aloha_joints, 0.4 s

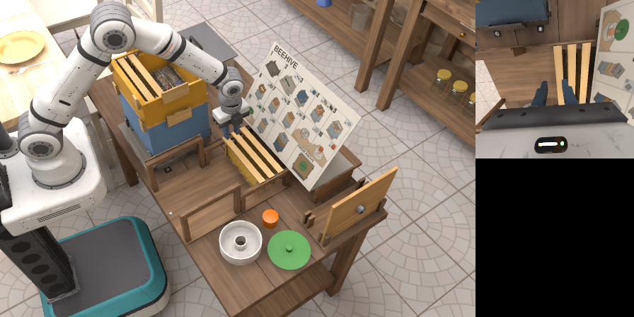R joints 10 37 100 0 44 72, 604 -92 196, 0 0 -100, 99 14 0, 28. Torso joints 520. Base. Camera 226 -966 1288, 25 56 -79, 91 -42 0
[0.167, 0.639, 1.740, -0.004, 0.764, 1.264, 0.26, 0.520, 0.000, 0.000, 0.000]

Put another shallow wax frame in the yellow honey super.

[0.173, 0.727, 1.697, -0.006, 0.711, 1.258, 0.26, 0.520, 0.000, 0.000, 0.000]
